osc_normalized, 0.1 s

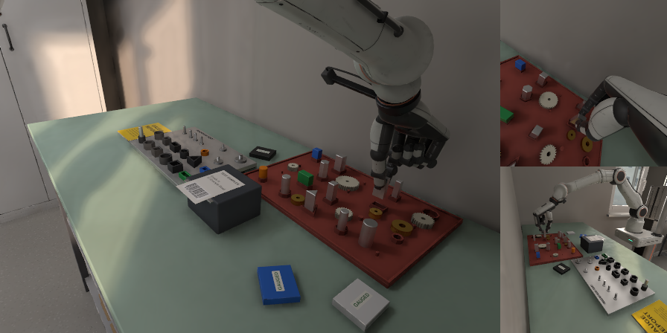R 855 -68 86, 0 1 -100, 100 -2 0, 0, tips 21 50 176, 23 78 178, 9 61 96, -14 57 86, -30 57 77. Base. Camera 278 -319 394, 57 68 -46, 78 -63 3

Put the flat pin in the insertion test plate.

[-0.042, 0.100, 0.046, 0.000, 0.000, 0.000, 1.00, 0.000, 0.000, 0.000, 0.000, 0.000, 0.000, 0.000, 0.000, -0.007, 0.000, 0.002, -0.008, 0.000, 0.002, -0.006, 0.000, 0.000, 0.000]
